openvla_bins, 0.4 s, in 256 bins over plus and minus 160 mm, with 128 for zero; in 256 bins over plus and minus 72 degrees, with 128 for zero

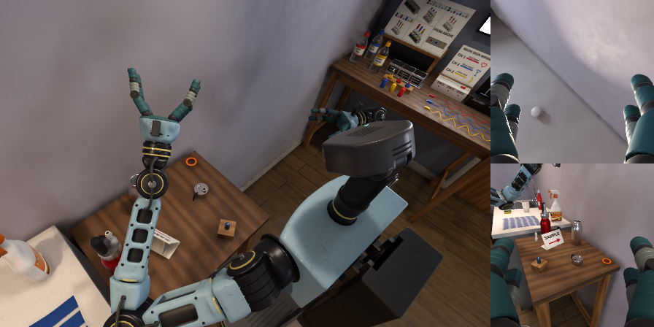R 272 -129 945, -95 21 -22, -30 -79 54, 112, tips 19 -66 131, 19 66 131, -19 66 131, -19 -66 131. L -175 -178 582, 12 -99 1, -98 -12 -15, 112, tips 19 66 131, 19 -66 131, -19 -66 131, -19 66 131. Base. Camera 951, 11 -62 -77

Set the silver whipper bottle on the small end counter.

128 128 128 128 128 128 255 128 128 128 128 128 128 128 128 128 128 128 128 39 179 206 121 242 60 255 128 128 128 128 128 128 128 128 128 128 128 128 128 128 128
